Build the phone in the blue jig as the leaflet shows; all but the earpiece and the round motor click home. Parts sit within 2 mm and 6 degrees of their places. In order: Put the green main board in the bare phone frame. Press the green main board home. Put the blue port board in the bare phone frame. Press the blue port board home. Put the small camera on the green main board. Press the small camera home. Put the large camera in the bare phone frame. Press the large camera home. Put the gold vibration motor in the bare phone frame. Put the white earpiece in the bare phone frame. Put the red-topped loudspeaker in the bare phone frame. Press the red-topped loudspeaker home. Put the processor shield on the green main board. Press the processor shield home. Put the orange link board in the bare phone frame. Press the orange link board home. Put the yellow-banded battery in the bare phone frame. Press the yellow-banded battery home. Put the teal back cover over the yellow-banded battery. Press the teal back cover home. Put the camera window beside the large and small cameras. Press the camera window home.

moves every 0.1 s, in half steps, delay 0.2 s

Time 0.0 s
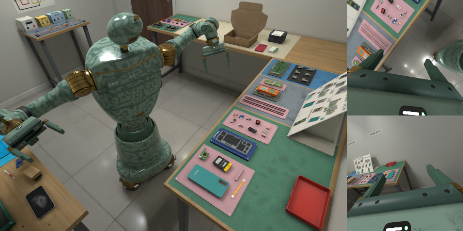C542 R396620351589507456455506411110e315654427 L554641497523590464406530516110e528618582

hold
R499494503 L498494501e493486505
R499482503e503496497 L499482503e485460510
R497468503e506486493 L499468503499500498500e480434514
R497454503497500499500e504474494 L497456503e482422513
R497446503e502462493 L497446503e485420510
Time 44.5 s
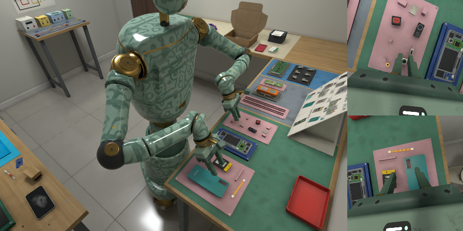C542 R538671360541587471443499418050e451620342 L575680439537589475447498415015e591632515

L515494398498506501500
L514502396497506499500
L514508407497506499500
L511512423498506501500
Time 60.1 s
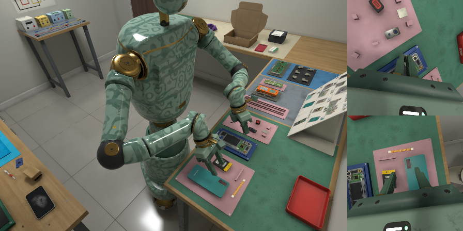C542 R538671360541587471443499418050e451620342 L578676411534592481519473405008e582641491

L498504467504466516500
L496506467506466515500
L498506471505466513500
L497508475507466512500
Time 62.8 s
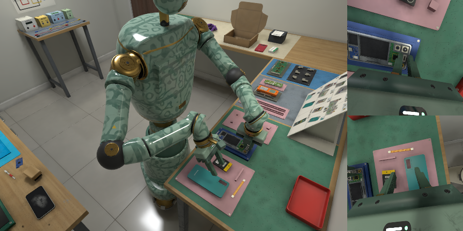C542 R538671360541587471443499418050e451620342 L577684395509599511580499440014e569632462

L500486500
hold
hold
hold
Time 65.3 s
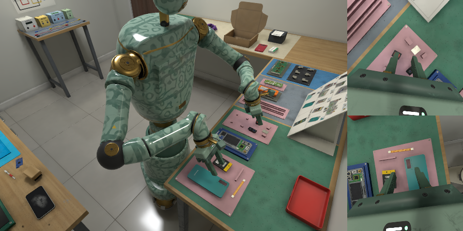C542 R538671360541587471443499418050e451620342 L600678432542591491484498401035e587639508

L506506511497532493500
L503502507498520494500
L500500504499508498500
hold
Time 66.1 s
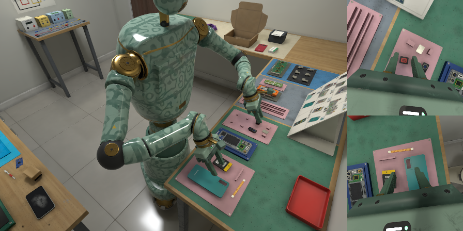C542 R538671360541587471443499418050e451620342 L603680436544587477456498410035e587638521

L500512500
L498508501
L498504501
hold
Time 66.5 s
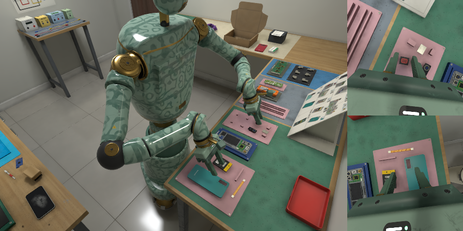C542 R538671360541587471443499418050e451620342 L603683436544587477457498410035e587639520

hold
L500500500500500500486
hold
hold
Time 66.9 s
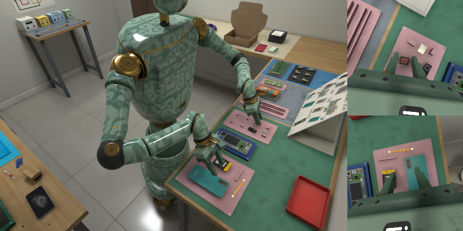C542 R538671360541587471443499418050e451620342 L603683436544587477457498410035e587639520

hold
L498498501
L495484498
L488470496500502500500
L468468489500506500500
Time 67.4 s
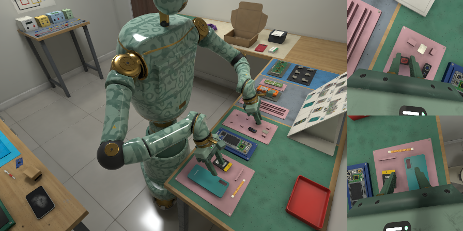C542 R538671360541587471443499418050e451620342 L603683436544587477457498410024e587639520

L447472479500508500500
L427478470500508500500
L416486464500508500500
L409494462500508500500
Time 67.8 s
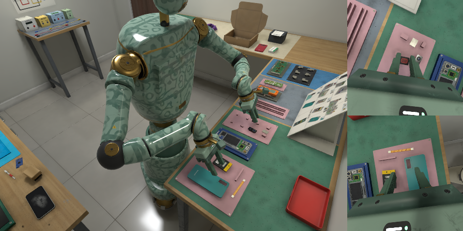C542 R538671360541587471443499418050e451620342 L594677433543587475453498412024e587639517

L407500465501508502500
L407506465501510502500
L414508464500510500500
L421510468500508500500
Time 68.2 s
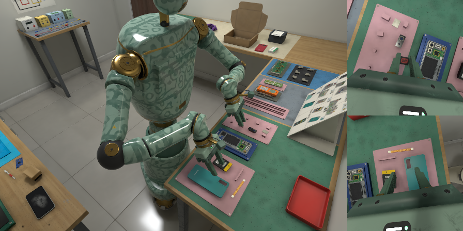C542 R538671360541587471443499418050e451620342 L574676425541587473448498415024e583644505

L434512474500508500500
L450514481500510500500
L465512488500510500500
L481506494
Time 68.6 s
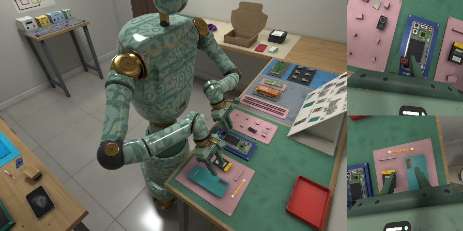C542 R538671360541587471443499418050e451620342 L559678418539587470442498418024e575649494

hold
hold
hold
hold
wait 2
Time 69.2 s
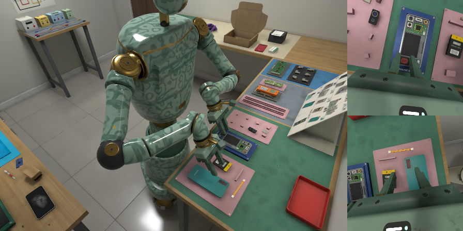C542 R538671360541587471443499418050e451620342 L555680417538587469440498420024e573650492

hold
L500506500
L500512500498500501500
L500514500
L500510500
L498508501
L498504501500500500510
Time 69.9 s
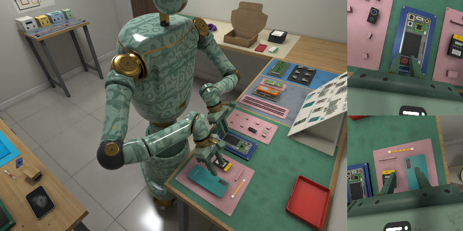C542 R538671360541587471443499418050e451620342 L555682417538587469440498420024e574650493

L500502500500500500506
hold
hold
hold
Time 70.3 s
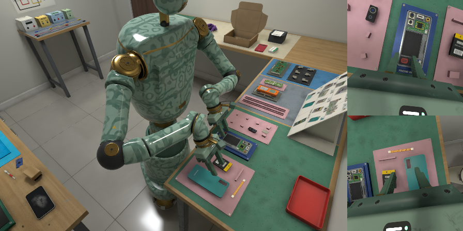C542 R538671360541587471443499418050e451620342 L555683417538587468440497420030e574650493

L500492500
L500486500
L498488501
L499494503
hold
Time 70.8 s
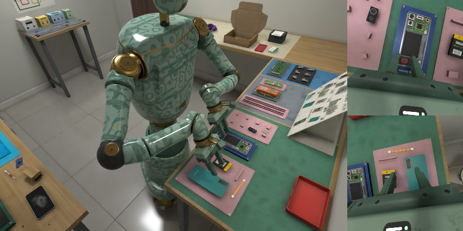C542 R538671360541587471443499418050e451620342 L555682417538587469440498420030e574650493

hold
L500500500500500500470
hold
hold
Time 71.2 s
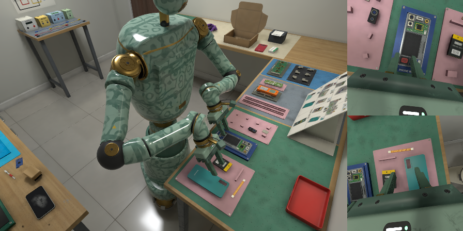C542 R538671360541587471443499418050e451620342 L555681417538587468440498420030e574650493

hold
hold
L498502501
L498508501
L500516500
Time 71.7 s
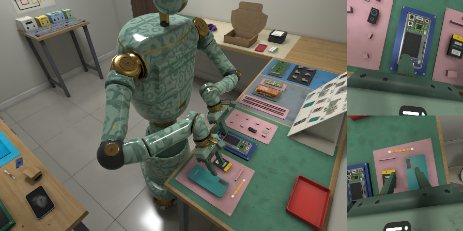C542 R538671360541587471443499418050e451620342 L555681417538587469440498420000e574650493

L501520502
L501524502
L501528502
hold
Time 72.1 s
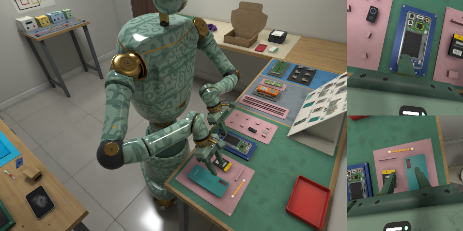C542 R537671360541586471443499418050e451620342 L555682417539586468440497420000e574650493

hold
L501510502
L503492501503498503536
L511476502503490501500
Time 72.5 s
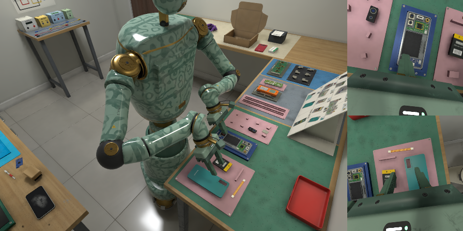C542 R537671360541586471443499418050e451620342 L555683417539586467440497420000e574650494

L524464502500482500500
L536470504500474500500
L547480506500466500500e488506492
L552488506499464498500e487506494
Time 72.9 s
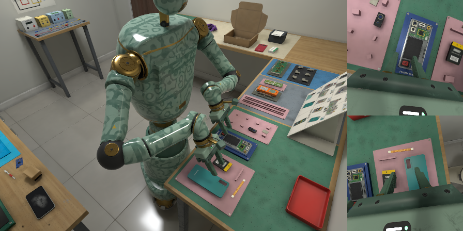C542 R537671360541586471443499418050e451620342 L559678418541587472447498415036e573651492

L553494505499464498500e495500493
L554496507501464497500e511486489
L556498506501464497500e524474489
L556498506499464498500e530466489
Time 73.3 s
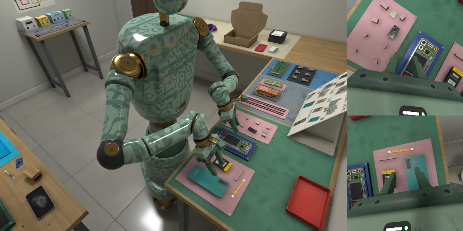C542 R537671360541586471443499418050e451620342 L570676419547587484472498404036e572651490

L556500506499464498500e532464488
L553502505500464500500e532462488
L553504505500464500500e529462487
L553504505499464498500e527462487
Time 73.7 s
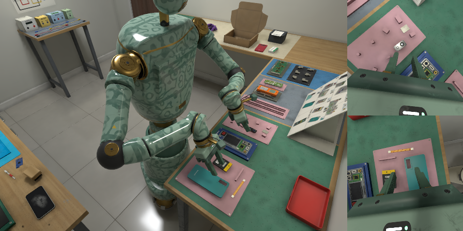C542 R538671360541587471443499418050e451620342 L583676420550586498499498400036e577645488

L552506506499464498500e523462487
L550506507500464500500e520462484
L545506506500466500500e514466482
L540506504499466498500e506476481
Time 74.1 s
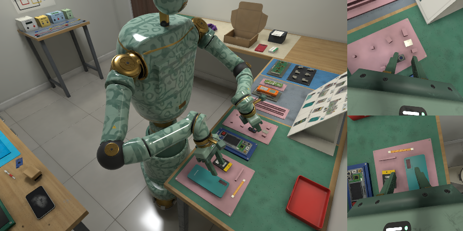C542 R538671360541586471443499418050e451620342 L594677421549586512527498404036e583636485

L534508504499466498500
L525508503500464500500
L523508504500464500500
L516508502499466498500
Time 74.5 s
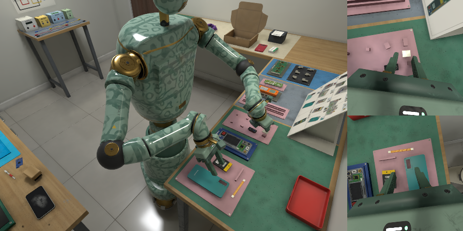C542 R538671360541587471443499418050e451620342 L603679422544586525551499414036e585631481

L512506504499468498500
L505502502500480500500
hold
hold
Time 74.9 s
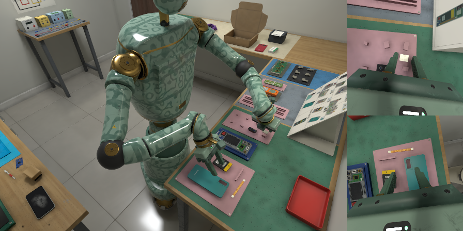C542 R538671360541587471443499418050e451620342 L606681422537586536571499429036e583629475

L500498500
hold
L498506501
L498516501
L498522501
L498520501
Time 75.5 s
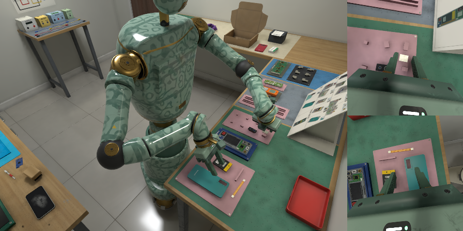C542 R538671360541587471443499418050e451620342 L606681422536586536571499430036e582629474

L498514501
L500508500
L500504500
hold
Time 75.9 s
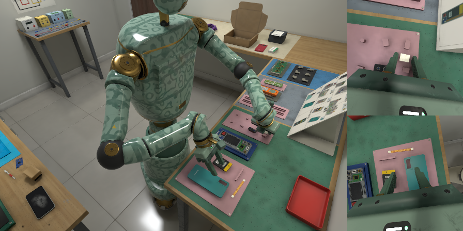C542 R538671360541587471443499418050e451620342 L606686422536586536571499430036e581631474

hold
L498498501500500500486
hold
hold
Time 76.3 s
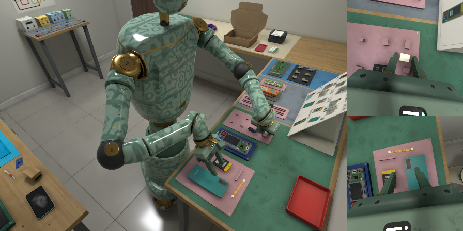C542 R538671360541587471443499418050e451620342 L606686422537586536571499430036e581631474

hold
L500496500
L498484501500504500500
L497472497500510500500
L491470493500520500500
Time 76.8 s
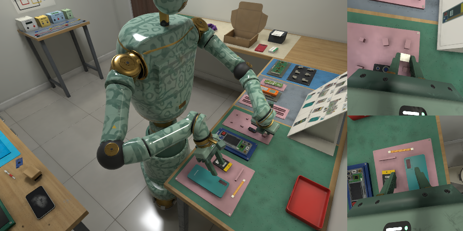C542 R538671360541587471443499418050e451620342 L606686422536586536571499430026e581631474

L485472489500530500500
L477476485500536500500
L471480481500538500500
L465484477500536500500
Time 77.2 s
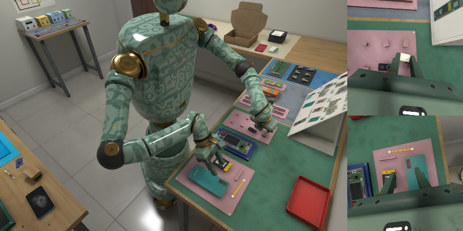C542 R538671360541587471443499418050e451620342 L604680420542586530560499420026e583630476

L460488473500536500500
L457492471500536500500
L454494470500538500500
L454498470500538500500
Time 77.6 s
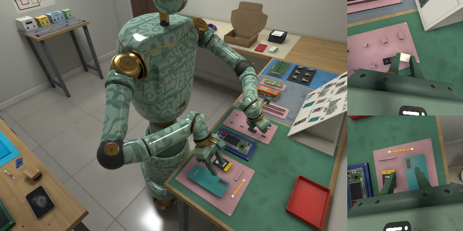C542 R538671360541587471443499418050e451620342 L597677415548586517536498407026e583630477

L454500470500536500500
L457502471500536500500
L457502471500538500500
L460504473500538500500
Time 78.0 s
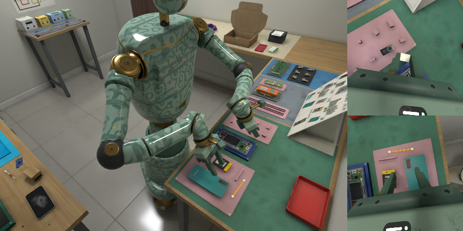C542 R538671360541587471443499418050e451620342 L587676409552586503508498400026e581632476

L463506476500536500500
L466508479501536502500
L469508482501536502500
L477508483498536501500
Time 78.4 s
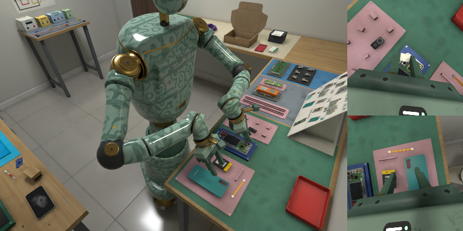C542 R538671360541587471443499418050e451620342 L578677403551585488480498402026e580634475

L480506486498538501500
L483506489500538500500
L486506492500534500500
L492502495500520500500
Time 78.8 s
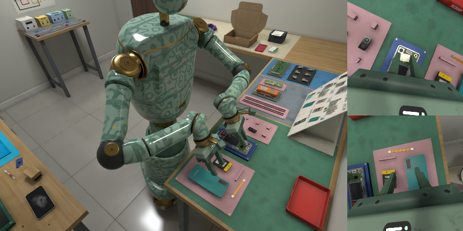C542 R538671360541587471443499418050e451620342 L573679399545585474454498411026e581634477

L497500499500508500500
hold
hold
L500506500
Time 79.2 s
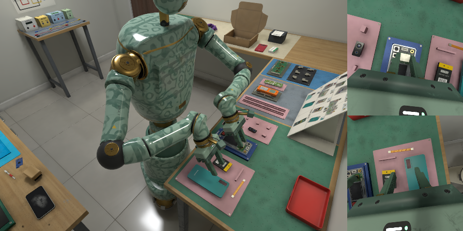C542 R538671360541587471443499418050e451620342 L571679398541585467439498421026e583633480

L500514500
L500514500
L500510500
L498508501
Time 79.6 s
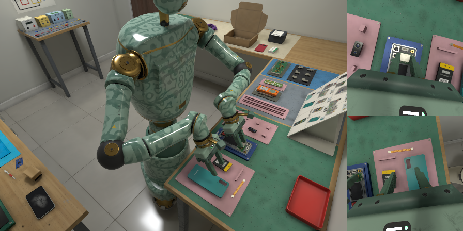C542 R538671360541587471443499418050e451620342 L571681398540585467439498420026e582634480

L499506503500500500510
L501502502500500500505
hold
hold
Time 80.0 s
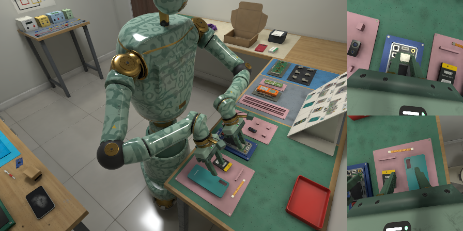C542 R538671360541587471443499418050e451620342 L571683398540585467439498420028e582634480

L500500500
L500490500
L502482499
L507484495
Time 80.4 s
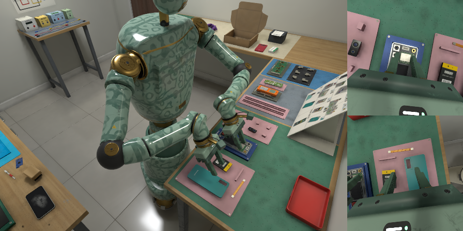C542 R538671360541587471443499418050e451620342 L571683398541585467439498420031e582634480

L510492492
L508496493
hold
hold
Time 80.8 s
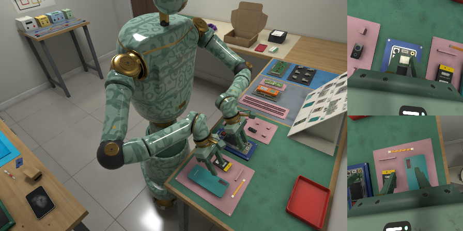C542 R538671360541587471443499418050e451620342 L572680397540585467439498420031e583633479

L499500503498500501469
hold
hold
hold
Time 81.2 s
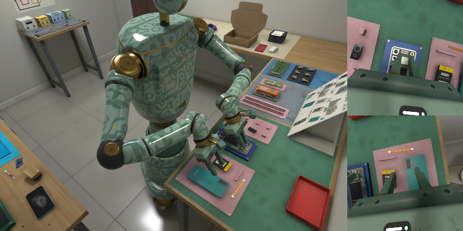C542 R538671360541587471443499418050e451620342 L572680397540585467439497420004e583633480

L500500500
L500506500
L500514500
L498520501
L498520501
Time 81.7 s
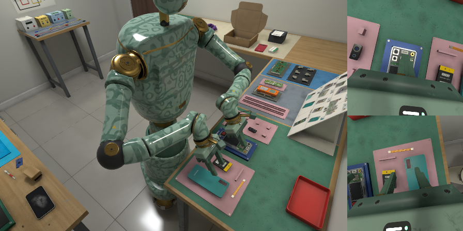C542 R538671360541587471443499418050e451620342 L573681397540585467439497420000e583633480

L498524501
L498528501503500501500
L498530501
hold
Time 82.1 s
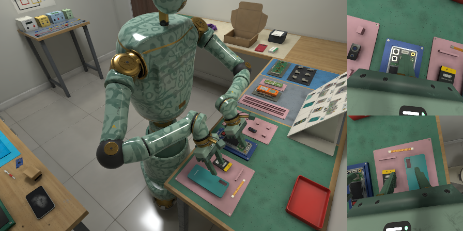C542 R537671360541586471443499418050e451620342 L573683397541584466440497420000e582634480

hold
R504502494500516500468 L498508501
R507502491500532500500 L500490504504500505540
R510500492500538500500 L510468522501500504540
